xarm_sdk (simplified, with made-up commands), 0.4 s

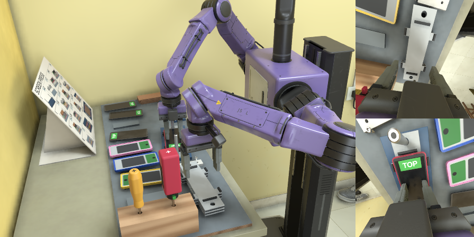R 440 24 52, 0 0 -100, 100 -3 0, 36. L 392 329 106, 0 0 -100, -98 -18 0, 78. Base. Camera 514 1118 662, -7 -89 -45, -99 11 -6
right.set_servo_cartesian([440.4, 23.5, 52.5, -179.9, -0.1, 88.5])
right.set_gripper_position(327)
left.set_servo_cartesian([391.8, 329.5, 106.5, -179.8, 0.0, -79.7])
left.set_gripper_position(701)
base.move(0.0, 0.0, 0.0)

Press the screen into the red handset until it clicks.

right.set_servo_cartesian([440.3, 23.0, 35.6, -179.8, 0.0, 88.5])
left.set_servo_cartesian([391.9, 329.5, 106.5, -179.8, 0.0, -79.7])
